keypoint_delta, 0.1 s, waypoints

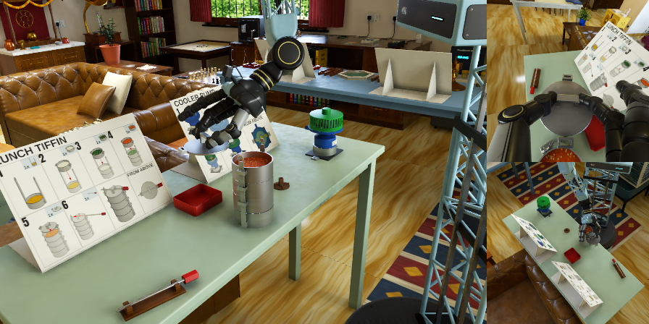R -102 348 939, -72 60 -36, -50 -9 86, 33, tips 0 -30 175, 30 95 176, 0 27 177, -30 94 176. Base. Camera 627, -2 41 91, 100 4 0

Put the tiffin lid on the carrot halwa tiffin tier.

R529496541528500478526502441t500523492i500500500m500466486r500501500 B500500500
